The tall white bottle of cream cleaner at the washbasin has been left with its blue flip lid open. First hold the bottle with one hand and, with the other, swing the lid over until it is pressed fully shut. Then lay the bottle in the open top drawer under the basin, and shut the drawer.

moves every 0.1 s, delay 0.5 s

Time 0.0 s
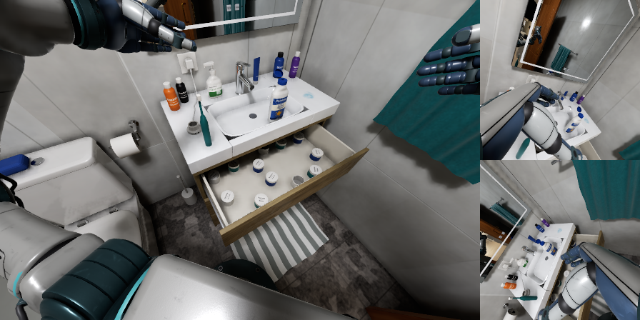C551 R563518302419540543559546567093t515490622i521603619m504605623r487605619l472601598e619550212 L474522340587541529533498406093t515510622i521397619m504395623r487394619l472398598e384563274

hold
R500503504501501500500
R499507509501502499500
R498515519503504497500
R496524530505506496500
R495531538505508495500
R495533542506509495500
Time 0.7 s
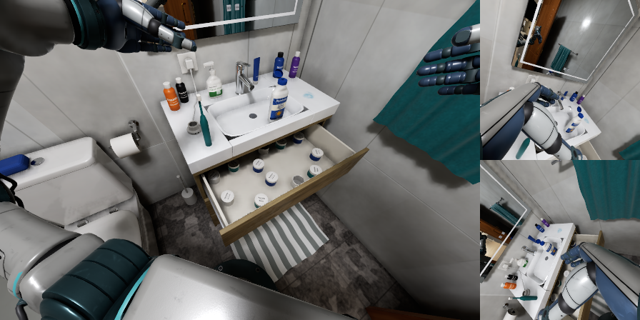C551 R563518302419540543559545567093t515490622i521603619m504605623r487605619l472601598e619550212 L474522340587541529533498406093t515510622i521397619m504395623r487394619l472398598e384563274

R494535544507509495500
R494536544507509494500
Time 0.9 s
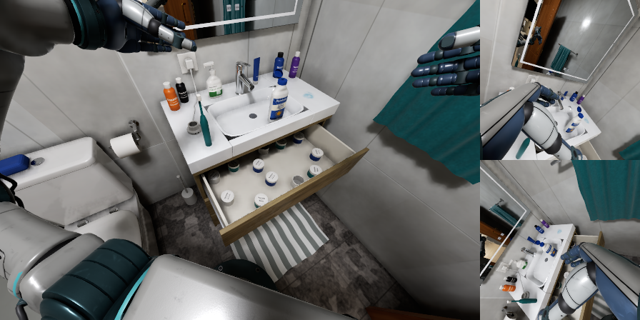C551 R563520305421541546561544566093t515490622i521603619m504605623r487605619l472601598e619550213 L474522340587541529533498406093t515510622i521397619m504395623r487394619l472398598e384563274

R494537544507509494500
R494537545507509495500
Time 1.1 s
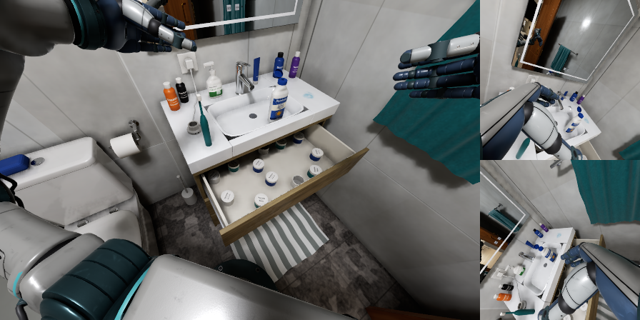C551 R562526313425541551565539565093t515490622i521603619m504605623r487605619l472601598e619551214 L474522340587541529533498406093t515510622i521397619m504395623r487394619l472398598e384563274

R495536545506509496500
R495536545505508496500
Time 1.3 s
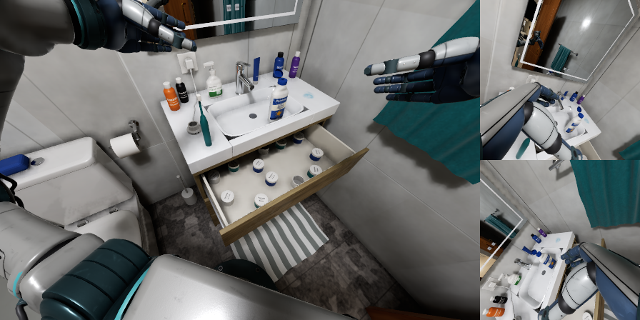C551 R561533322430542558571533562093t515490622i521603619m504605623r487605619l472602598e619550216 L474522340587541529533498406093t515510622i521397619m504395623r487394619l472398598e384563274

R495536545505507496500e488496539
R495536545505507496500e486501542
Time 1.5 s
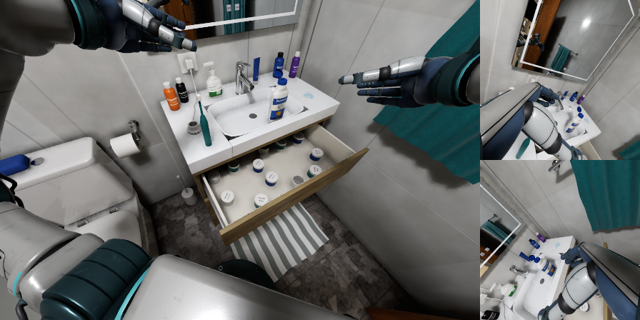C551 R560541332436542564576527559093t515490622i521603619m504605623r487605619l472602598e619549220 L474522340587541529533498406093t515510622i521397619m504395623r487394619l472398598e384563274

R495537546505507497500
R495536546505506497500
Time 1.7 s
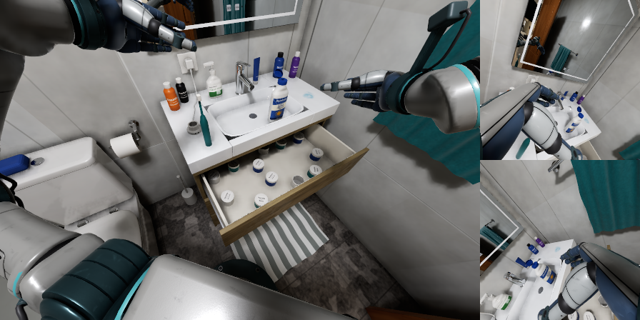C551 R559549342441541570581521555093t515490622i521603619m504605623r487605619l472602598e618547226 L474522340587541529533498406093t515510622i521397619m504395623r487394619l472398598e384563274

R495536546505506496500
R495536545504507496500
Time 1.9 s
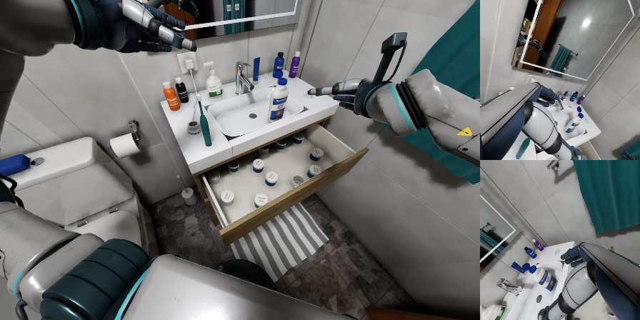C551 R558557352446541574584517552093t515490622i521603619m504605623r487605619l472602598e616545233 L474522340587541529533498406093t515510622i521397619m504395623r487394619l472398598e384563274

R495534542504507497500
R496533540505506497500
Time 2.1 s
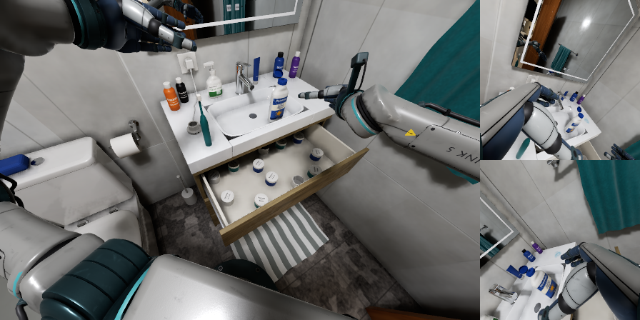C551 R558564362451540578587513548093t515490622i521603619m504605623r487605619l472602598e613545242 L474522340587541529533498406093t515510622i521397619m504395623r487394619l472398598e384563274

R497525532504505498500
R498517522502504499500
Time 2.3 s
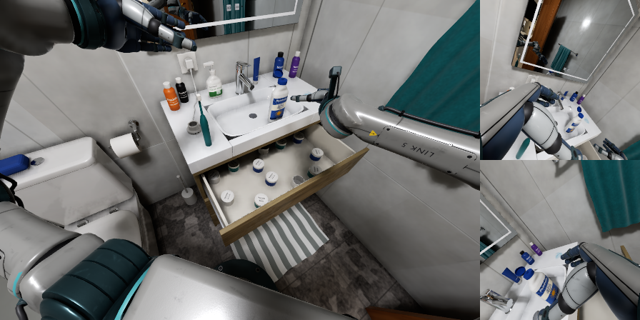C551 R557572372455538581589509545093t515490622i521603619m504605623r487605619l472602598e609546252 L474522340587541529533498406093t515510622i521397619m504395623r487394619l472398598e384563274

R500508511501502499500
R500503504501501499500
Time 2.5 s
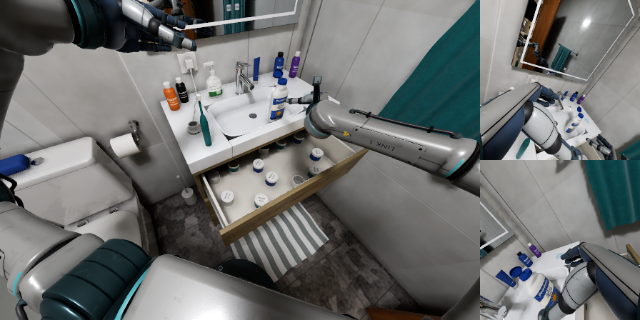C551 R556580382460537584591505541093t515490622i521603619m504605623r487605619l472602598e604548261 L474522340587541529533498406093t515510622i521397619m504395623r487394619l472398598e384563274

hold
hold
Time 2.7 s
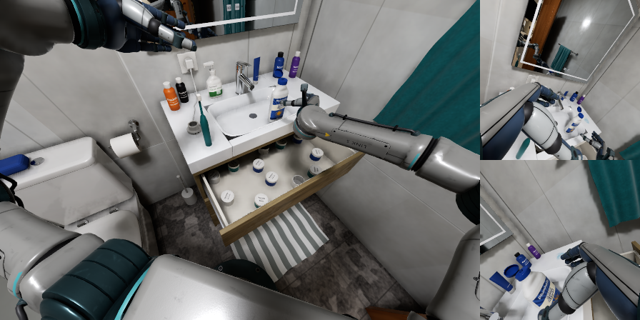C551 R555587390464535586592502538093t515490622i521603619m504605623r487605619l472602598e598552269 L474522340587541529533498406093t515510622i521397619m504395623r487394619l472398598e384563274

R500500501
R499503506
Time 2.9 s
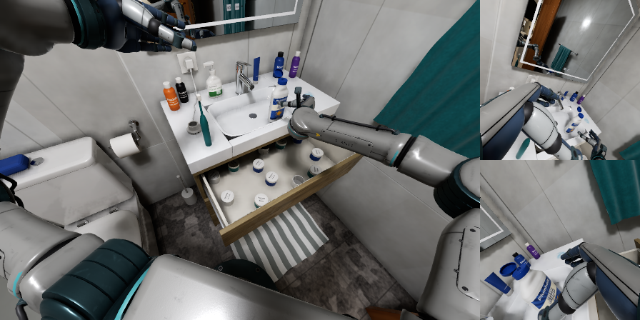C551 R555590394466535587593501536093t515490622i521603619m504605623r487605619l472602598e594554273 L474522340587541529533498406093t515510622i521397619m504395623r487394619l472398598e384563274

R497507512
R494512520
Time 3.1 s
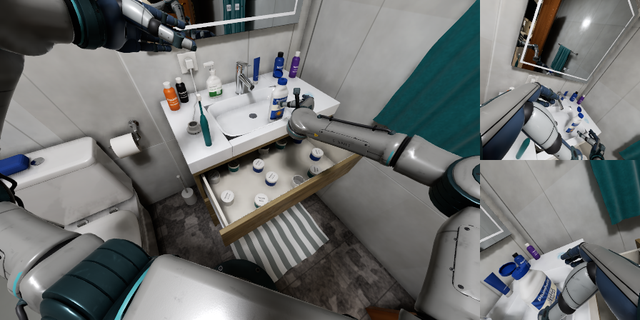C551 R555590395466534588593500536093t515490622i521603619m504605623r487605619l472602598e593555274 L474522340587541529533498406093t515510622i521397619m504395623r487394619l472398598e384563274

R492516527
R490516528500499500500
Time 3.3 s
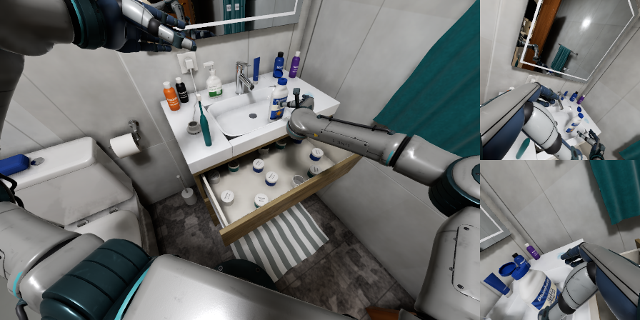C551 R555590395466534588593500536093t515490622i521603619m504605623r487605619l472602598e593555274 L474522340587541529533498406093t515510622i521397619m504395623r487394619l472398598e384563274

R490514527
R491511524
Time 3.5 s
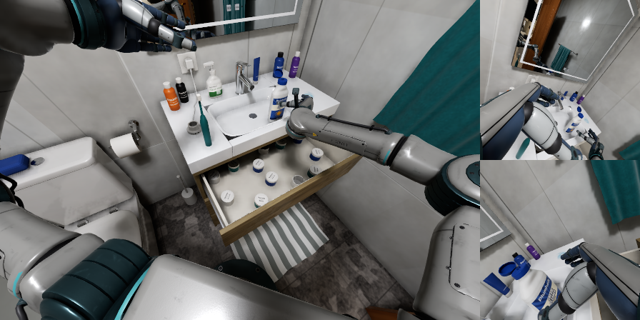C551 R554591396466534588593500536093t515490622i521603619m504605623r487605619l472602598e592556275 L474522340587541529533498406093t515510622i521397619m504395623r487394619l472398598e384563274

R492508519
R494505514
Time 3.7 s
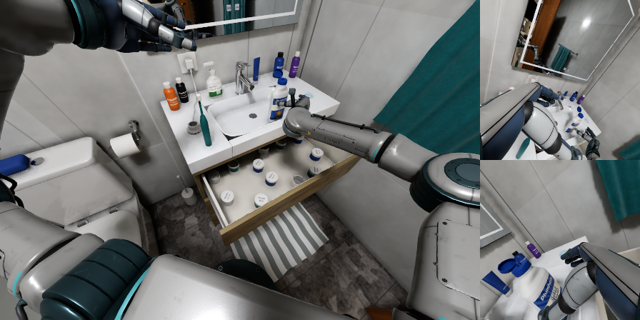C551 R553594401466534588593500536093t515490622i521603619m504605623r487605619l472602598e589558278 L474522340587541529533498406093t515510622i521397619m504395623r487394619l472398598e384563274

R497503509
hold
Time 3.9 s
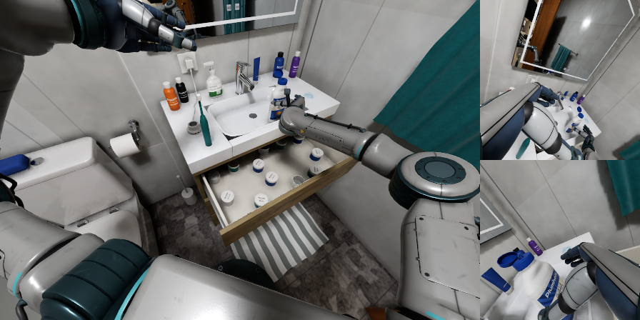C551 R551597408466534587593500537093t515490622i521603619m504605623r487605619l472602598e583562282 L474522340587541529533498406093t515510622i521397619m504395623r487394619l472398598e384563274

R500500501
R500500500
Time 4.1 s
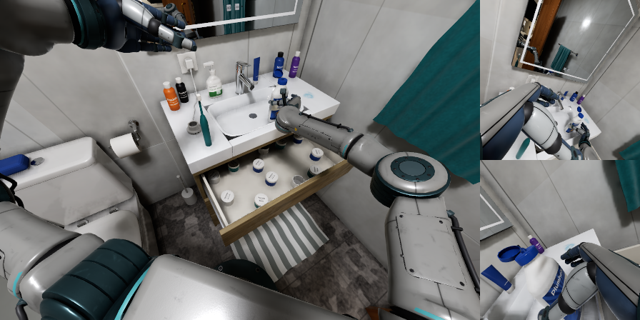C551 R549600413465534587593500537093t515490622i521603619m504605623r487605619l472602598e578565285 L474522340587541529533498406093t515510622i521397619m504395623r487394619l472398598e384563274

hold
Rt500505500i500496501m500495500r500495500l500497502
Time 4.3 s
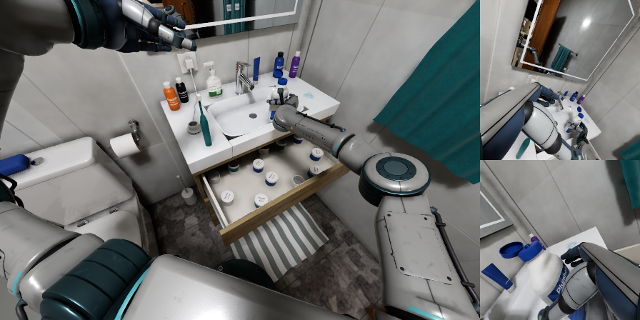C551 R548601415465534587593500537093t515490622i521603619m504605623r487605619l472602598e574568287 L474522340587541529533498406093t515510622i521397619m504395623r487394619l472398598e384563274

R500500501
R500501502t500505500i500497501m500495500r500496500l500497502
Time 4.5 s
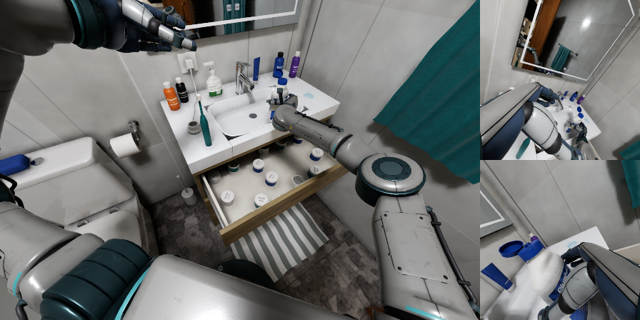C551 R548601416466534587593500537093t515490622i521603619m504605623r487605619l472602598e572569287 L474522340587541529533498406093t515510622i521397619m504395623r487394619l472398598e384563274

Rt500505500m500495500r500496500l500497502
Rt500505500m500495500r500496500l500496502
Rt500505500i500497501m500495500r500496500l500496502
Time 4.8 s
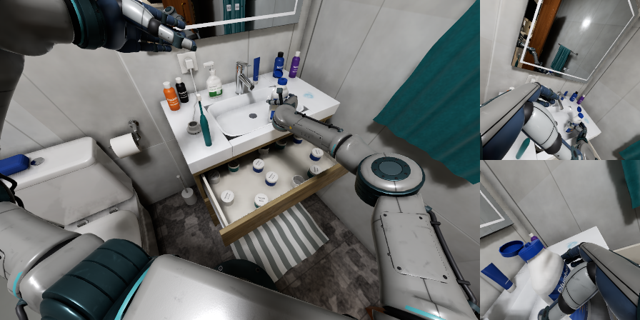C551 R547601416466534587593500537093t515490622i521603619m504605623r487605619l472601598e572569287 L474522340587541529533498406093t515510622i521397619m504395623r487394619l472398598e384563274

Rt500505500i500496501m500495500r500496500l501496502
Rt500499500i500496501m500495500r500496500l501496502
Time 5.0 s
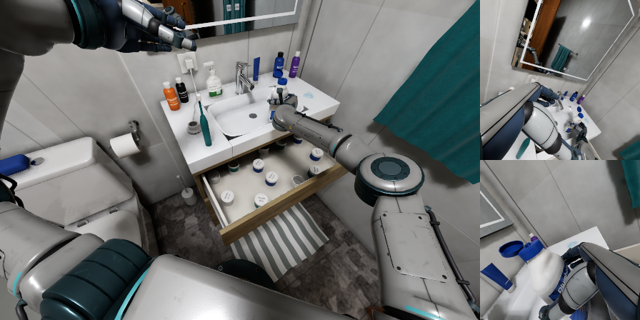C551 R547601416466534587593500537091t515495622i521600620m504601623r488601620l472599600e572569287 L474522340587541529533498406093t515510622i521397619m504395623r487394619l472398598e384563274

Rt500499500i500497501m500495500r500496500l500496502 Lt503498501i500498499
Rm500495500r500496500l500496502 Lt528483502i501491496m500493498r500498499
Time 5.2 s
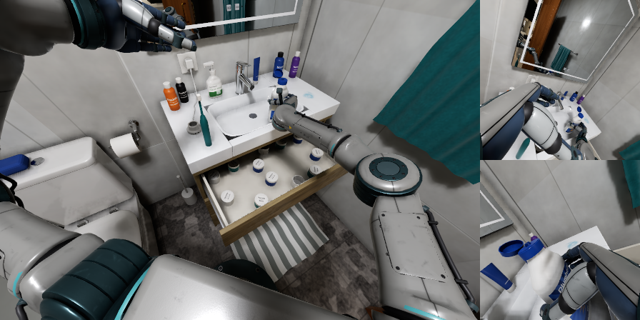C551 R547601416466534587593500537086t515498622i521600620m504598623r488598620l472597601e572569287 L474522340587541529533498406093t515510622i521397619m504395623r487394619l472398598e384563274

R500500500i500497501m500501500r500496500l500496501 Lt553453492i503476486m500480494r499492497l498496498
Ri500496501m500501500r500496500l500496501 Lt554426473i504471479m500470487r497475485l494490493
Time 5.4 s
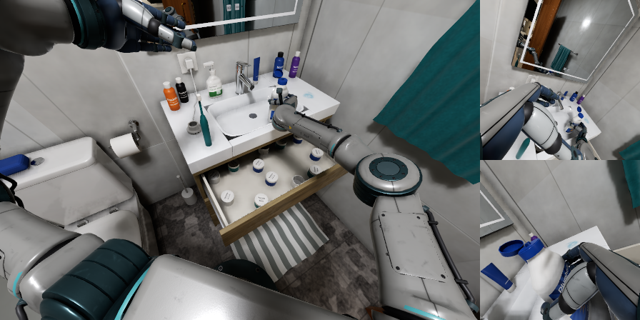C551 R547601416466534587593500537082t515499622i521598621m504595623r488596620l472594602e572569288 L474522340587541529533498406093t515510622i521397619m504395623r487394619l472398598e384563274

Ri500495501r500496500 Lt522415457i504476479m500466478r496473481l491485487
Rt500505500i500499500m500498500r500498500l500501500 Lt487431459i503487487r496477480l491486485
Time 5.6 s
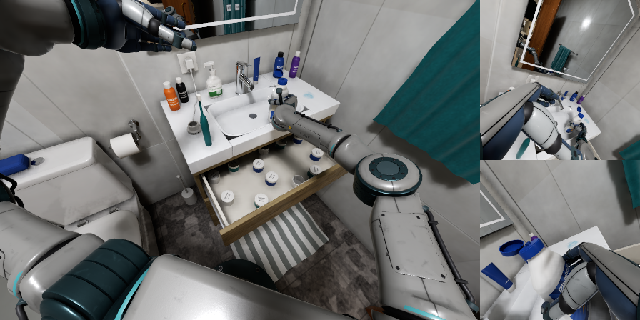C551 R547601416466534587593500537080t515499622i521595621m504592623r488593620l472591603e572569288 L474522340587540529533498406093t515510622i521396619m504395623r487394619l472398598e384563274

Rt500506501r500501500 Lt477461477i502494493m501488488r498488487
Ri500499500m500498500r500501500 Lt490489494i501499499m501498498r499496496l498498498
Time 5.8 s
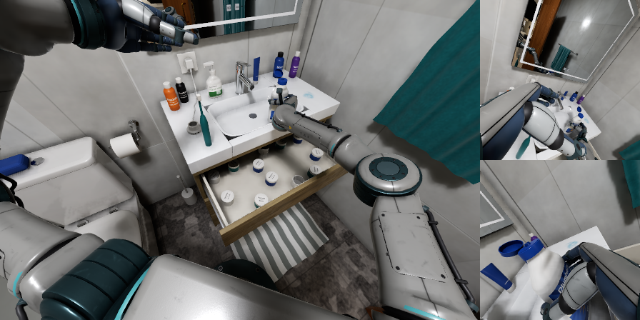C551 R547601416466534587593500537079t515499622i521594622m504590623r488591620l472589604e571569288 L474522340587541529533498406093t534500624i522390616m504391622r487393619l472398598e384563274

Rt500504500r500499500 Lt496501504i501506507m500518515r500506506
Rt500506500i500495501m500495500r500499500l500498501 Lt492510513i502513512m500563525r502542524l502517514
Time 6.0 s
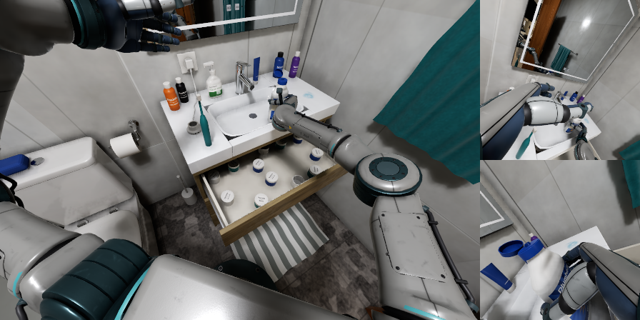C551 R547601416466534588593500537079t515498622i521593622m504591623r488589620l472586605e571569288 L474522340587541529533498406067t577451607i525369602m504369613r485377610l468391594e384563274

Lt483516516i502522518m501603496r506590509l509555519
Ri500496501r500499500 Lt477519514m501593459r508598472l517579496
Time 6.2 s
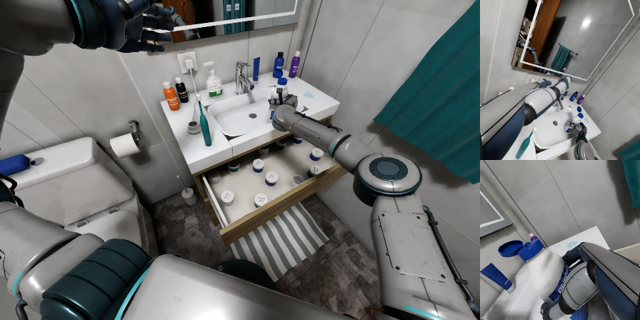C551 R547601416466534587593500537077t515500622i521593622m504591623r488589620l472587605e571569288 L474522340587541529533498406033t567405579i527361594m504354600r483363598l462382584e384563274

Lt482510504i501511507r507565451l517567469
Rm500496500 Lt490506501i500509505r503524463l515533468
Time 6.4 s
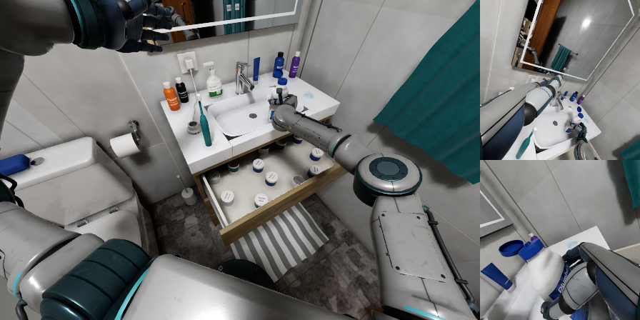C551 R547601416466534587593500537077t515500622i521593622m504591623r488590620l472588605e572569288 L474522340587540529533498406027t561400577i527361593m505353600r483361595l461381583e384563274

Rt499506500r500499500 Lm500503491r501504489
Lt500503502m500501496r500501497l502501495
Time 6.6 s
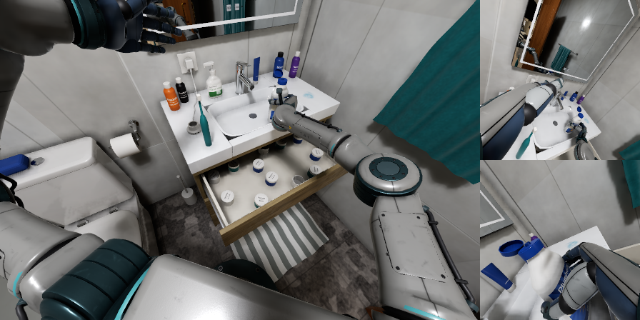C551 R547601416466534587593500537076t515500622i521592622m504591623r488590620l472586605e571569288 L474522340587541529533498406007t554406586i529370603m504396623r484388615l462392593e384563274

Rt500512500i500493501m500495500r500498500 Lt500502501r500501497l501501497
Rt501528497i500485501m500490499r500496500 Lt500501500l501501497
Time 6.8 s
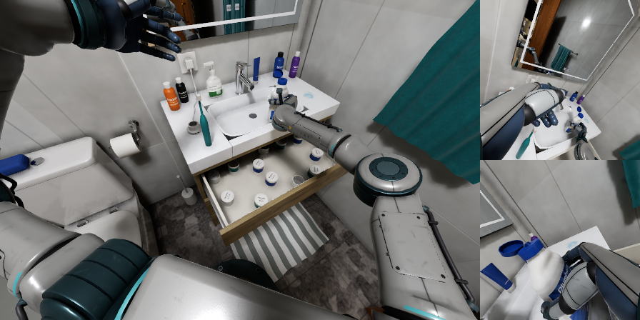C551 R547601416466534587593500537076t515500622i521592622m504590623r488590619l472585605e572569288 L474522340587541529533498406000t539417595i529382612m505465592r490463596l470453595e384563274

Rt502541493i499478501m500486498r500494500 Lr500500497
Rt502542493i499478501r500493500 Ll501500497
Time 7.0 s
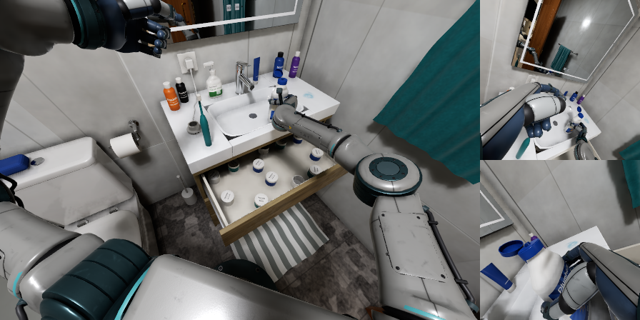C551 R547601416466534588593500537076t515500622i521592622m504590623r488589619l472585605e571569288 L474522340587541529533498406000t533420594i529387615m505470577r492473573l480470572e384563274

Rm500486499
Ll501500498
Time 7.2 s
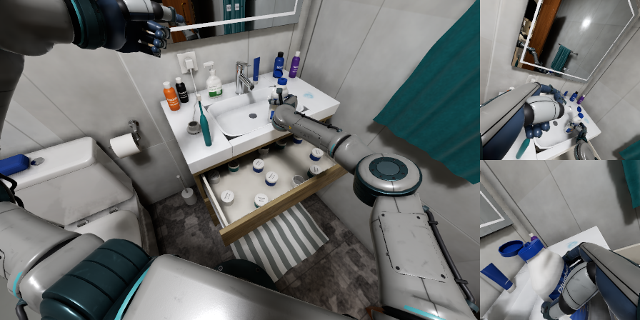C551 R547601416466534588593500537076t515500622i521592622m504590623r488589619l472585605e571569288 L474522340587541529533498406000t533421595i529390616m505471575r492474572l481470570e384563274

Ll501500498
hold
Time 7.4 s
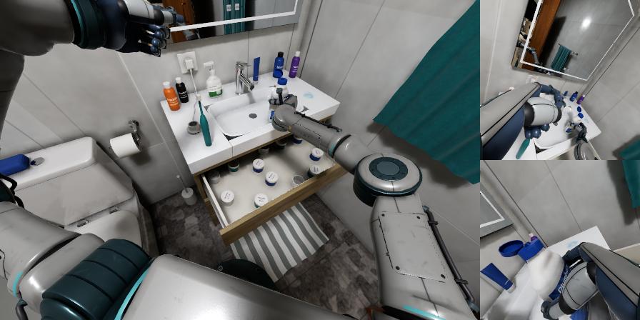C551 R547601416466534587593500537074t515502622i521591622m504590623r488589619l472585605e571569288 L474522340587541529533498406000t533422595i529390616m505471575r492474570l480471568e384563274

R500497500 L501501501
R500493500 L502502502500501500500l501500500
